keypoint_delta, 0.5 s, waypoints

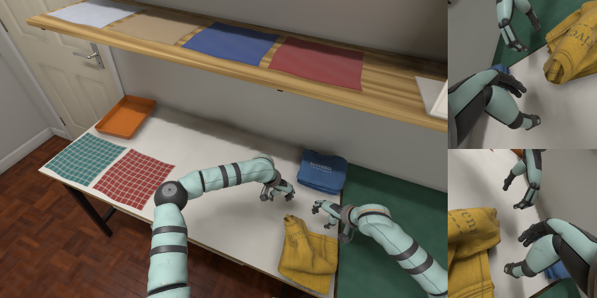R 372 726 353, -2 100 2, -41 -2 91, 45, tips 13 11 105, 18 68 105, 3 68 105. L 245 737 435, 0 100 0, -100 0 -10, 46, tips 12 -10 104, 18 -68 105, 3 -68 105. Base. Camera 1641, 4 74 67, 100 -5 0

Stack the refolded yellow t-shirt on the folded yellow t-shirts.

R492504481522502522460497481t500500500i500500500m500499500 L500500500495500500504500501t500500500i500500500m500499500 B500500500
